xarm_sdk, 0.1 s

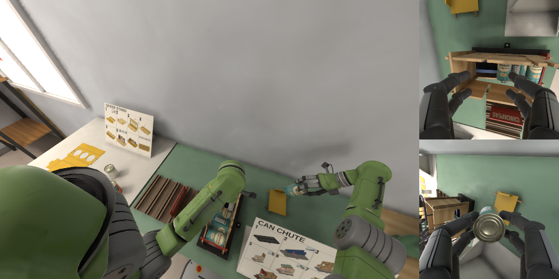R 573 -254 186, -7 61 -79, 25 -76 -60, 34, tips 19 -24 146, 18 26 146, -18 27 146, -18 -26 146. L 390 49 228, 21 -2 -98, -98 0 -21, 66, tips 19 41 146, 18 -41 146, -18 -41 146, -18 41 146. Base. Camera 106 29 866, 64 26 -73, 37 -93 0
right.set_servo_cartesian([573.2, -254.4, 185.6, -142.8, -5.8, 13.8])
right.set_gripper_position(231)
right.move_thumb(18.8, -24.4, 146.1)
right.move_index(18.4, 25.9, 146.0)
right.move_middle(-18.4, 27.0, 146.2)
right.move_ring(-18.4, -26.0, 146.2)
left.set_servo_cartesian([389.8, 48.8, 228.2, -167.9, -1.1, -90.1])
left.set_gripper_position(448)
left.move_thumb(18.7, 41.1, 146.2)
left.move_index(18.4, -41.3, 146.4)
left.move_middle(-18.4, -40.9, 146.4)
left.move_ring(-18.4, 40.8, 146.4)
base.move(0.0, 0.0, 0.0)

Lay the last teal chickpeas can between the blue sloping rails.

right.set_servo_cartesian([565.1, -210.0, 202.9, -134.2, -5.6, 13.9])
right.set_gripper_position(134)
right.move_thumb(18.1, -6.6, 140.1)
right.move_index(18.4, 1.4, 137.1)
right.move_middle(-18.4, 1.5, 137.2)
right.move_ring(-18.4, -0.2, 137.2)
left.set_servo_cartesian([414.2, 20.8, 238.7, -168.8, -7.3, -87.5])
left.set_gripper_position(456)
left.move_thumb(18.7, 41.7, 146.2)
left.move_index(18.4, -42.2, 146.3)
left.move_middle(-18.4, -41.9, 146.4)
left.move_ring(-18.4, 41.6, 146.4)
base.move(0.2, 0.0, 0.0)
